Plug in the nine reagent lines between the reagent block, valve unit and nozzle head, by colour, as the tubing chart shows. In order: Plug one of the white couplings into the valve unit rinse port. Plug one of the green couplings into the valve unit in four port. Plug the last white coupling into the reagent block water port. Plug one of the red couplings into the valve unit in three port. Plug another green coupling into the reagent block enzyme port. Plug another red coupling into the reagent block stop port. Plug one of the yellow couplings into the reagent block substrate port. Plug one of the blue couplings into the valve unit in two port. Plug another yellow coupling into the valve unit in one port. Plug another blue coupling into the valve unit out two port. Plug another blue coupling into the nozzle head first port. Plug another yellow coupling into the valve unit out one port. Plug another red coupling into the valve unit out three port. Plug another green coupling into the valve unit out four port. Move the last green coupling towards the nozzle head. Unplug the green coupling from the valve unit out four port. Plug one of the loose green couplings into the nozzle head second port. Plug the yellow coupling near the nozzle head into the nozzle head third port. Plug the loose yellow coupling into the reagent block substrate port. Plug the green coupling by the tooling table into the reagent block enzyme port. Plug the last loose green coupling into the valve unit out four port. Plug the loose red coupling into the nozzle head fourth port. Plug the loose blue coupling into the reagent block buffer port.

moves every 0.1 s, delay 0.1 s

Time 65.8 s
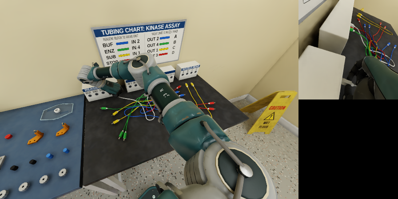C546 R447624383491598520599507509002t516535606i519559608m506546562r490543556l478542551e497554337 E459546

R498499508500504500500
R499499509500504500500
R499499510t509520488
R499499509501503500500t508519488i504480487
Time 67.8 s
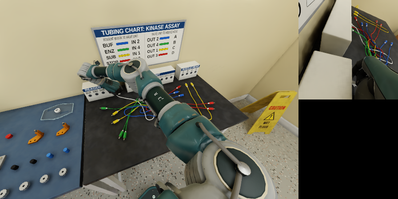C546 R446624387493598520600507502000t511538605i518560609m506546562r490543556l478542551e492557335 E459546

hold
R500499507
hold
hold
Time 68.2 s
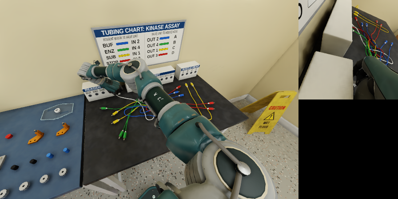C546 R446624387493598520600507502000t511538604i518560609m506546562r490543556l478542551e491557335 E459546

R501498506
hold
R500497505
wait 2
R504498497
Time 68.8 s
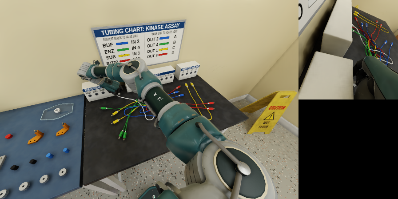C546 R446624387493598520600507502000t511538604i518560609m506546562r490543556l478542551e491557334 E459546

R507498489
R509498482
R509497479
R506497485
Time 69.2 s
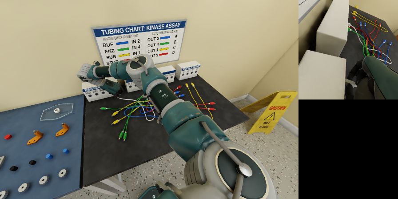C546 R449624381493598521600507502001t516536605i518559609m506546562r490543556l478542551e499554337 E459546

hold
Rt503518489i504482486r499500499
Rt502514493i503486490m500500499l500500499
Rt501509495i502490493
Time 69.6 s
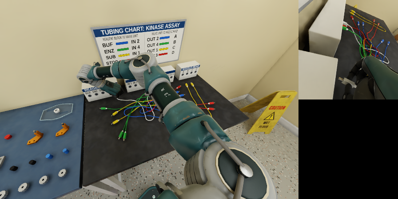C546 R449624380493598520600507502001t516536605i519559609m506546562r490543556l478542551e499553337 E459546

R501499498t501508496i501491494
hold
Rm500500501
hold
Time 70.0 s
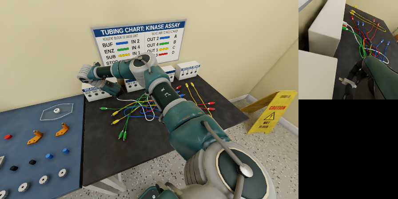C546 R450624380493598520600507502001t516536605i518559609m506546562r489543555l477542550e499553337 E459546

R505497493501496499500
R513494485502490497500
R521500478503484495500t500509495l501500501
R526514474504481494500t500511494i502489493
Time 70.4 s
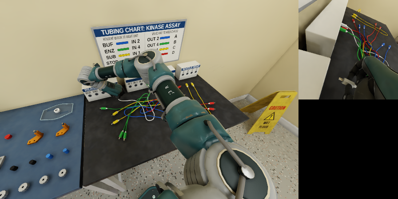C546 R454623375494597522599503515001t515536605i518559609m506546562r489543555l478542550e507550340 E459546

R522522476504483495500t501513493i503487492
R515521483503488497500t502515492i503484490
R508514490501493498500t503516490i502483488
Rt504518488
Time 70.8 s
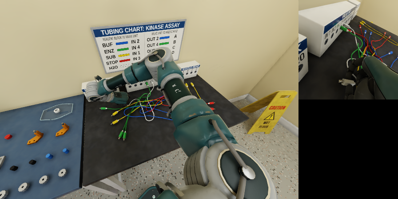C546 R461631368494597525594496534001t513537605i521558609m506546562r489543555l478542551e513551342 E459546

Rt504514492i500486491
Rt503510495i501490494m500500499l500500499
Rt503508496i501491494
R500501499
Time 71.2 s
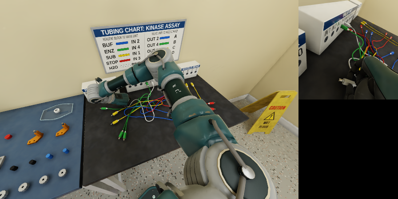C546 R462631368495597525594496534001t513537605i520559609m506546562r489543555l478542550e513551342 E459546

R500505499m500500501l501500500
R500508498
R500508498
R500506499
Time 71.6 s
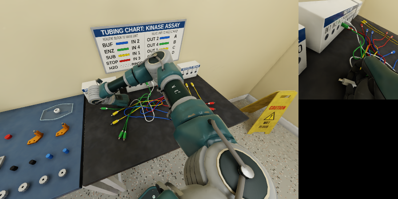C546 R462634368495597525594496534001t513537605i519559608m506546563r489543555l478542550e512553341 E459546

R500503499
Rt505510496i501489494l500500501
R500501498t505512494i501487492
Rt506514493i502485491
